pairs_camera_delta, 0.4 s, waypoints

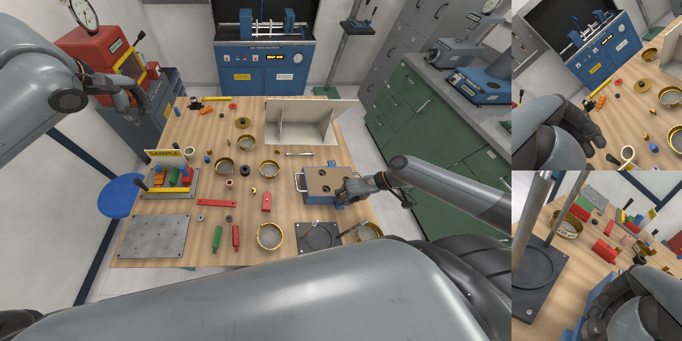R 360 116 677, 0 55 84, -99 -12 8, 22, tips 17 28 123, 25 66 125, 6 67 125, -13 40 61. L -309 -147 458, 0 54 84, -6 84 -54, 26, tips 16 -25 124, 25 -68 124, 6 -68 125, -13 -40 67. Base. Head -11 57. Camera 1588, 0 -55 -84

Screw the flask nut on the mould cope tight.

R: position x=-1 y=-2 z=+1 rotation rx=+0.1 ry=+16.8 rz=+26.3 grip=+6 thumb thumb_x=+0 thumb_y=-3 thumb_z=+0 index index_x=+0 index_y=+4 index_z=+0 middle middle_x=+0 middle_y=+3 middle_z=+0 ring ring_x=+0 ring_y=+0 ring_z=+2 | L: position x=+0 y=+0 z=+1 grip=+1 thumb thumb_x=+0 thumb_y=+0 thumb_z=+0 index index_x=+0 index_y=+0 index_z=+0 middle middle_x=+0 middle_y=+0 middle_z=+0 ring ring_x=+0 ring_y=+0 ring_z=+0 | base forward=+0 left=+0 turn_left=+0.0 | head pan=+0.8 tilt=-0.2
